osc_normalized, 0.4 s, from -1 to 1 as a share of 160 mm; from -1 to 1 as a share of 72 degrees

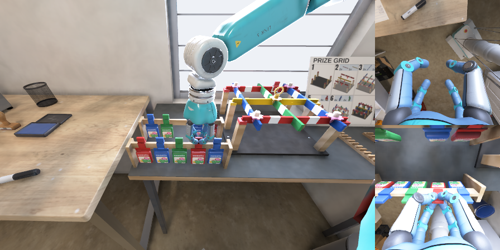R 371 -222 869, -1 1 -100, -98 -21 1, 6, tips 0 -9 123, 9 0 123, 0 11 122, -10 0 123. L 366 283 1082, 0 0 -100, 6 -100 0, 48, tips 0 31 123, 31 0 123, 0 -31 123, -31 0 123. Base. Head -32 38. Camera 150 -46 1139, 67 -42 -62, -53 -85 0

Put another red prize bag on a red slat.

[-0.003, 0.006, 0.152, 0.000, 0.000, 0.000, 1.00, 0.000, 0.000, 0.000, 0.000, 0.000, 0.000, 0.000, 0.000, 0.000, 0.000, 0.000, 0.000, 0.000, 0.000, 0.000, 0.000, 0.000, 0.000, 0.24, 0.000, 0.000, 0.000, 0.000, 0.000, 0.000, 0.000, 0.000, 0.000, 0.000, 0.000, 0.000, 0.000, 0.000, 0.000, 0.000, 0.000]
